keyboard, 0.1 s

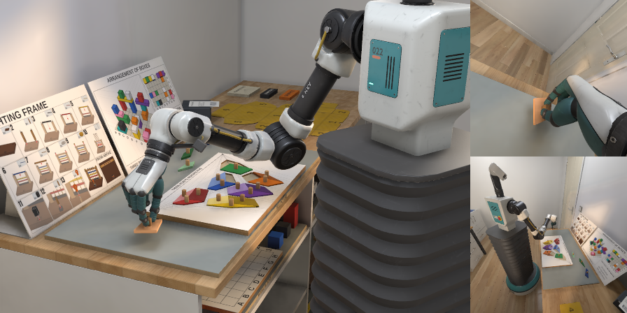R -196 621 1280, 0 100 0, -55 0 -83, 1, tips 15 34 124, 16 57 125, 7 44 64, -10 41 57, -22 41 51. Base. Camera 1567, 0 34 94, 100 0 0

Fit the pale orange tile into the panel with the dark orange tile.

> x1 middle 0 1 0 ring 0 2 -1 B -1 0 0.0
